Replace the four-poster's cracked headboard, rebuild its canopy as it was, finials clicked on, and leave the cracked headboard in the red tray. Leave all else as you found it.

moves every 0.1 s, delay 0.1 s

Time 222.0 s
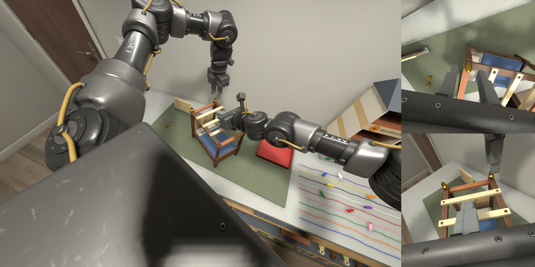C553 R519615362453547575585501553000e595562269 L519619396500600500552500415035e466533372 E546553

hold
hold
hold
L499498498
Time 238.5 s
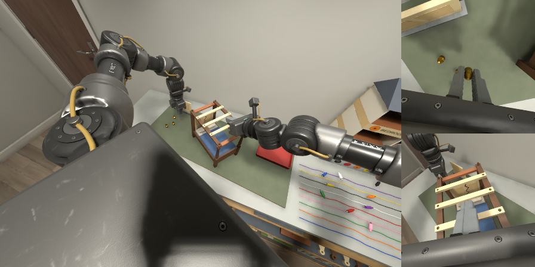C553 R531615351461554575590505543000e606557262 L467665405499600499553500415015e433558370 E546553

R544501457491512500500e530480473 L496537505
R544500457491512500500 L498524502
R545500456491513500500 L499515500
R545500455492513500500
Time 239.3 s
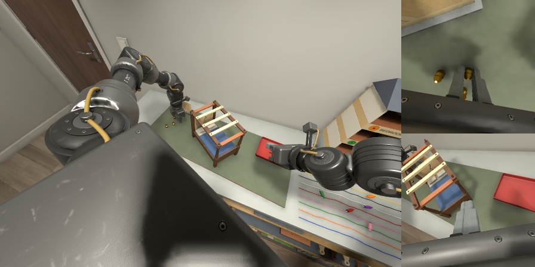C553 R565615318485569571599512509000e627543239 L464681408499600500553501415015e440568371 E546553

R545500456493514499500
R546500456493514499500
R545500457494514499500e513483464
R545500457495515499500e512483462
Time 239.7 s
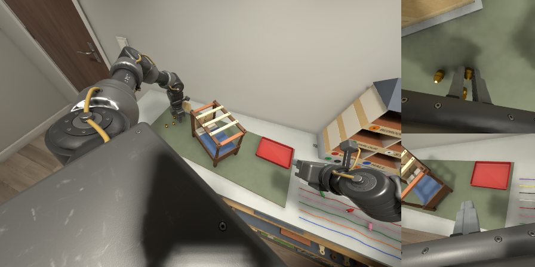C553 R583615301498575566599511490000e634536226 L464681408499600500553501415015e440568371 E546553

R545500456495515499500e510484461
R545499456495515499500e509487459
R546499456495515499500e508489457
R546499456495515498500e508493455
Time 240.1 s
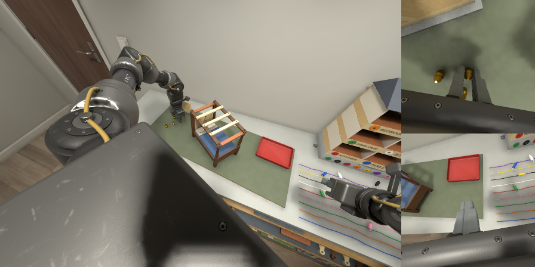C553 R598614286510578561596510473000e639530210 L465681408499600500553500415015e440568371 E546553

R546500456496514498500e505494454
R545499457496514498500
R544499457497515498500
R543498458497515498500
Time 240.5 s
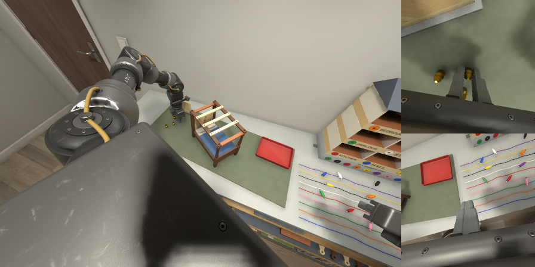C553 R616614269522581554589506454000e641528191 L464681408499600500553501415015e440568371 E546553

R541499461498514498500
R532499469498510498500
R521499479499507498500
R511499490
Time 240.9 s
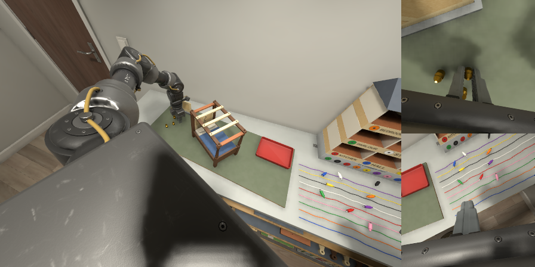C553 R633613252534582546578502437000e641530174 L464681408499600500553501415015e440568371 E546553

hold
hold
hold
hold
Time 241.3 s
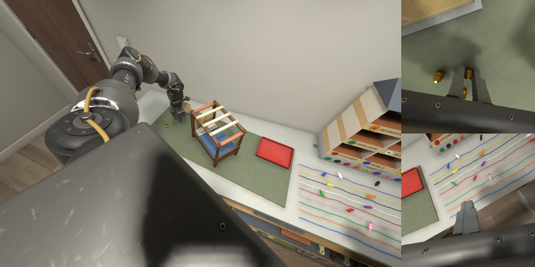C553 R636613249537582544576501435000e641531170 L465681408499600500553500415015e440568371 E546553

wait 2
R500500502
Re499494504
R500500501
hold
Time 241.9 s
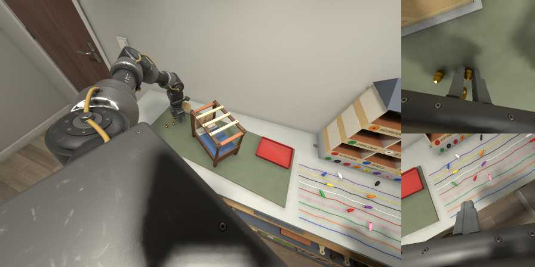C553 R636613249537582544576501435000e640530171 L464681408499600500553500415015e440568371 E546553

hold
L501502500500500500520
hold
hold
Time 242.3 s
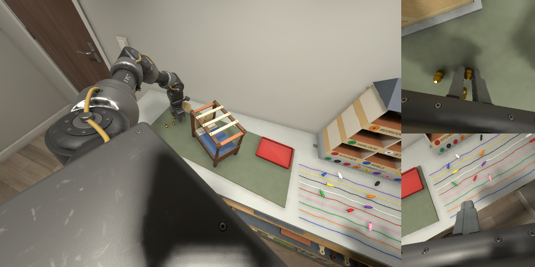C553 R636613249537582544576501435000e640529171 L465681408499600500553500415015e440568371 E546553

hold
L500501500
hold
hold
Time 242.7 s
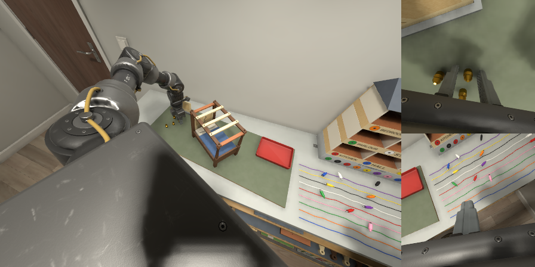C553 R636613249537582544576501435000e640529171 L465682408499600500553500415035e440568371 E546553

hold
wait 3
L500499499
L499498498
L499498498
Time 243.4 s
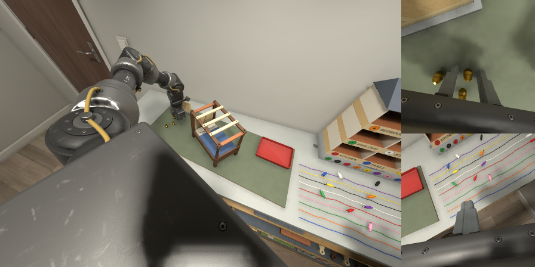C553 R636613249537582544576501435000e640529171 L465682408500600500553500415035e440568371 E546553

hold
hold
hold
L500494500
L500488499
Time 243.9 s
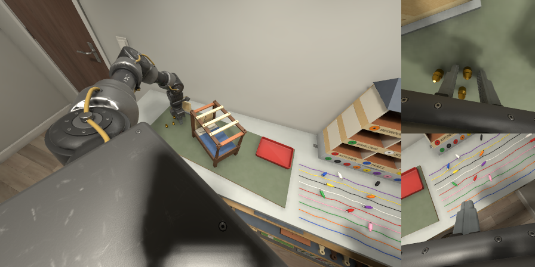C553 R636613249537582544576501435000e640529171 L465681407500600500553500415035e439568371 E546553

L500480500
L501474498500500500495
L506463496
L512453492
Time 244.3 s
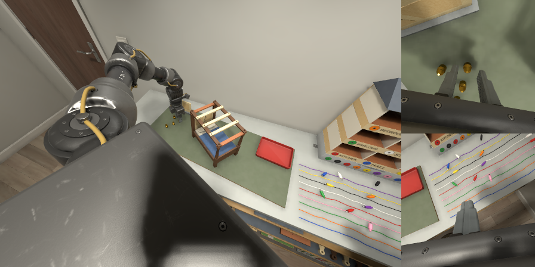C553 R636613249537582544576501435000e640529171 L465675407500600500553500415035e436564370 E546553

L518446488
L521443485
L523443483e495472498
L524443483
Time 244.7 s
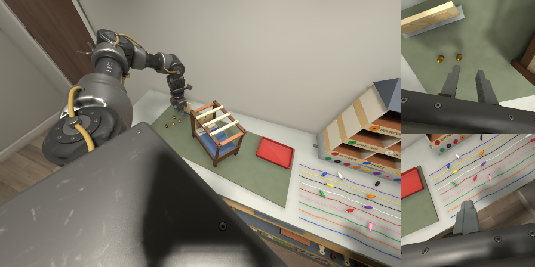C553 R636613249537582544576501435000e640529171 L471655403500600501553501415030e430554370 E546553

L524443482
L526444481
L531449478e512471501
L537456474e523471503
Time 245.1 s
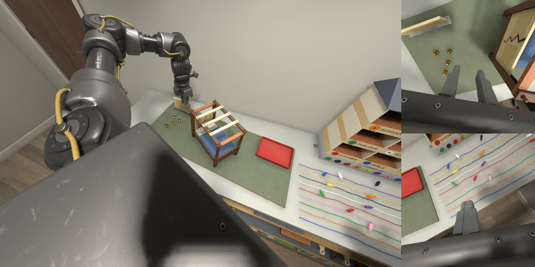C553 R636613249537582544576501435000e640529171 L480633396500600501553501415030e429544369 E546553

L544466469e530467503
L549477466e537475504
L549488465499500500500e540482504
L546495467e540491504
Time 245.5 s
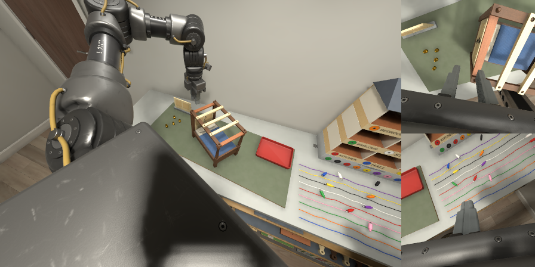C553 R636613249537582544576501435000e640529171 L496619386500600501553501415030e440533370 E546553

L534500475e532494502
L522502485
L511504492
L505506496
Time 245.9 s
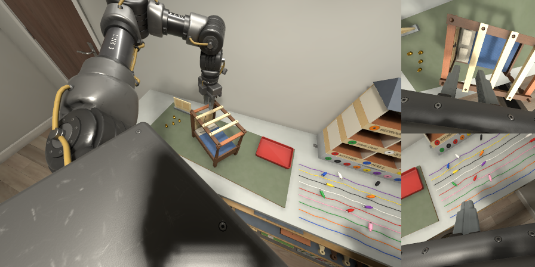C553 R636613249537582544576501435000e640529171 L510618375500600500553501415030e452530371 E546553

hold
L500503500
hold
hold
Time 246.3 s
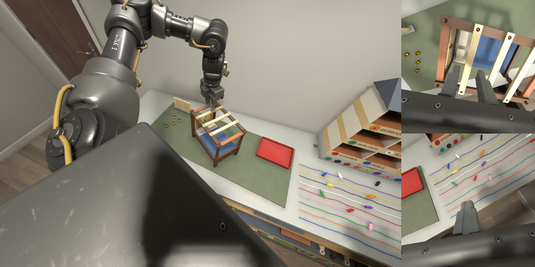C553 R636613249537582544576501435000e640529171 L511620374500600500553500415030e454531371 E546553

hold
L500507500
L500515500500501500500
L500520500
L500518500
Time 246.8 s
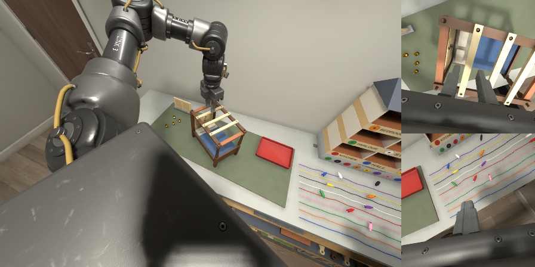C553 R636613249537582544576501435000e640529171 L511621375500600500553500415030e455532372 E546553

L501511500
hold
hold
L499499500500500500470
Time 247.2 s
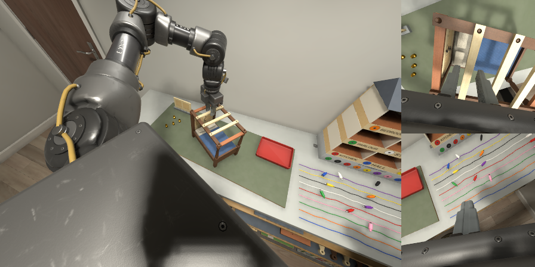C553 R636613249537582544576501435000e640529171 L512627374500600500552500415030e456535372 E546553

hold
L500500500
hold
hold
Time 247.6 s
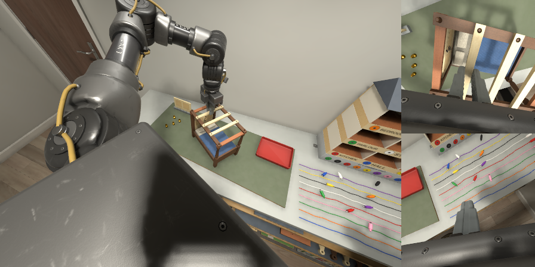C553 R636613249537582544576501435000e640529171 L511627374500600500552500415013e455535372 E546553

hold
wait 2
L500491500
L501482498500501500500
L509477486500505500500
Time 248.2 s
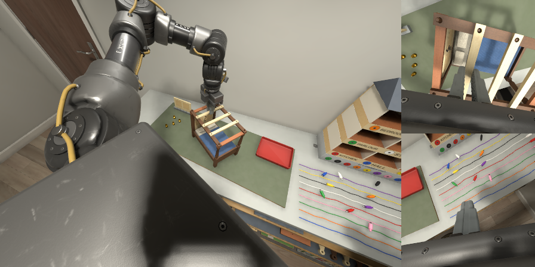C553 R636613249537582544576501435000e640529171 L512625374500600500552500415013e455534372 E546553

L517481471500510500500
L527486458500514500500
L531492452500515500500e538487495
L534496449500516500500
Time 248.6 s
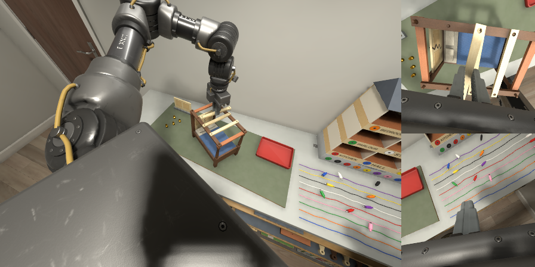C553 R636613249537582544576501435000e640529171 L519619363500600500540500408013e461530371 E546553

L533496448500516500500
L533496448499517500500
L532497449499517500500
L533500449499516500500e553495482
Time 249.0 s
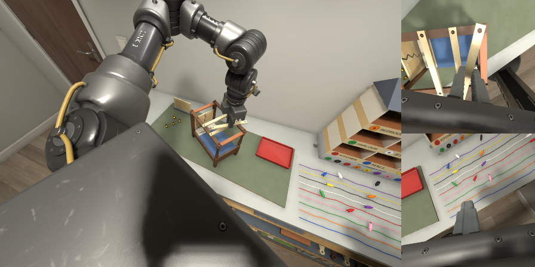C553 R636613249537582544576501435000e640529171 L532617343500600501519501402013e478526368 E546553

L532506450500516500500e553498480
L527522457500516500500e550511482
L521539467500517500500
L516552476499516500500
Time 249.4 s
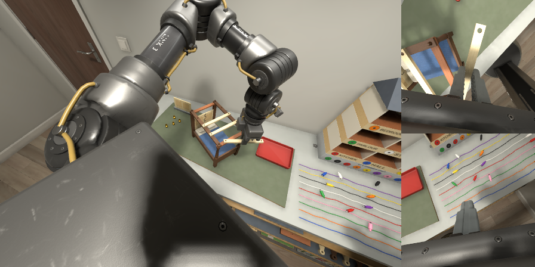C553 R636613249537582544576501435000e640529171 L543622326499600501497501400013e499526362 E546553

L513556481499516499500
L510558483500516499500
L510558484500517499500
L510557483500516499500e523543485
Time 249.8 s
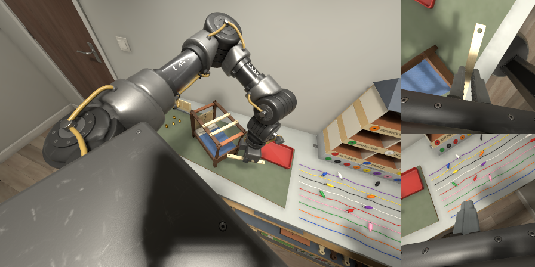C553 R636613249537582544576501435000e640529171 L548644317499600500475500403013e512543357 E546553

L511558483500516499500
L510558485500514499500
L509557487500512500500
L506549491
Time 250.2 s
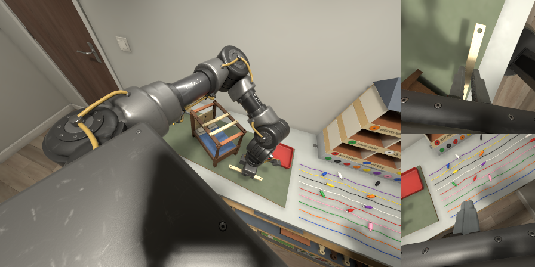C553 R636613249537582544576501435000e640529171 L552664312500600500458500409013e520559351 E546553

L504539494
L502526497
L500516499
hold
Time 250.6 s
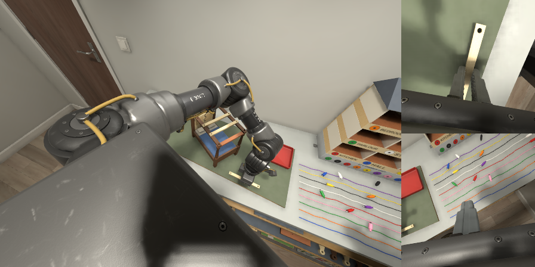C553 R636613249537582544576501435000e640529171 L554680309499600500453500412013e523572346 E546553

hold
hold
L500501500500500500517
hold
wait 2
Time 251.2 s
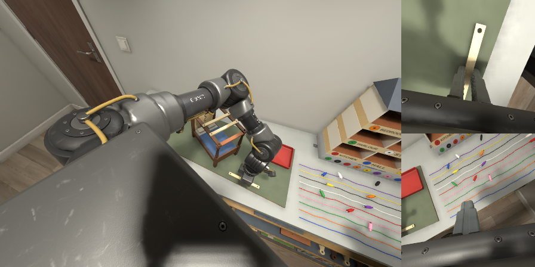C553 R636613249537582544576501435000e640529171 L554681309500600500453500412013e523574346 E546553

hold
hold
hold
hold
L500491500
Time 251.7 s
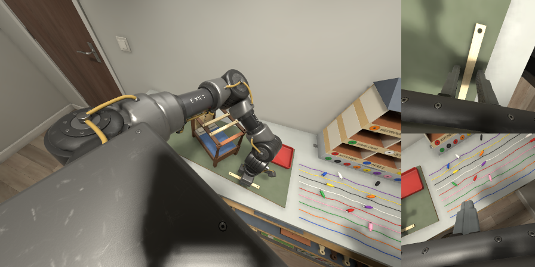C553 R636613249537582544576501435000e640529171 L554682309500600500453500412030e523574346 E546553

L499482501
L498470504500495500500
L495462508500488500500e493471513
L492453512500483500500e488465517
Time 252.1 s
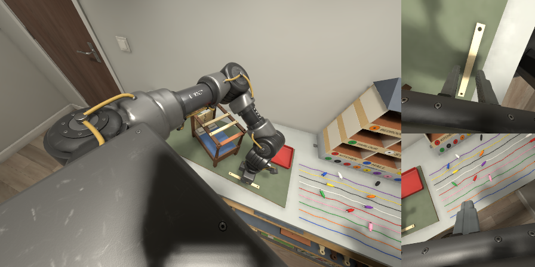C553 R636613249537582544576501435000e640529171 L553674310500600500456500410030e522569347 E546553

L489448515500481500500e484459519
L488446517500480500500
L488446518500480500500
L488446518500480501500
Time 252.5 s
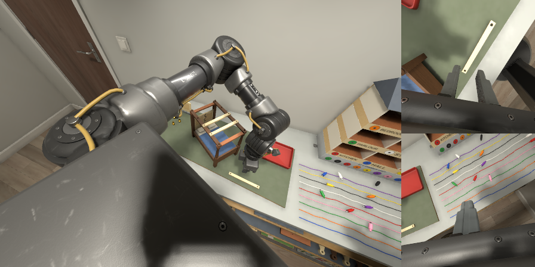C553 R636613249537582544576501435000e640529171 L549654316500600500481500402030e517554354 E546553

L488446518500481501500
L487446518500480501500
L487447518500480500500
L485449522500480500500e466460510
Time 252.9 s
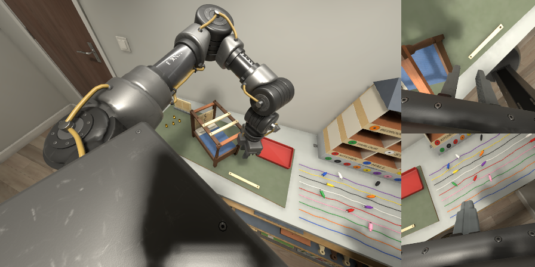C553 R636613249537582544576501435000e640529171 L545633323500600500507500400030e507539360 E546553

L482455526500481500500e464459507
L476471535500481501500e459468509
L471487542500480501500e454484513
L470498545499481501500e453498515
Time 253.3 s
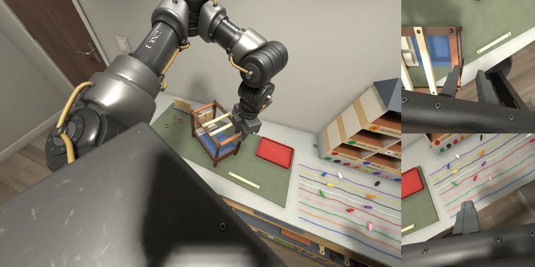C553 R636613249537582544576501435000e640529171 L537618334500600501533500405030e493525364 E546553

L473501541500484500500
L480502531500489500500
L487502518500493500500
L494504508
